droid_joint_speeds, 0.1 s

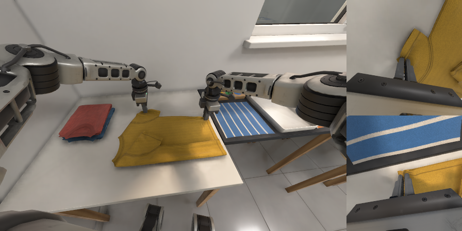R joints 89 10 -111 55 -78 72 -64, 561 -80 15, 0 0 -100, -96 -29 0, 5. L joints 96 31 -119 66 106 -68 -43, 555 242 21, 0 0 -100, -96 -29 0, 4. Torso joints 303. Base. Camera 120 14 439, 70 12 -70, 17 -99 0

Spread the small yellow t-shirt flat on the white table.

[0.04, 0.04, -0.01, 0.10, -0.02, -0.03, 0.10, 0.95, 0.14, 0.10, 0.01, 0.24, -0.06, -0.03, 0.13, 0.95, 0.001, 0.000, 0.000, 0.00]
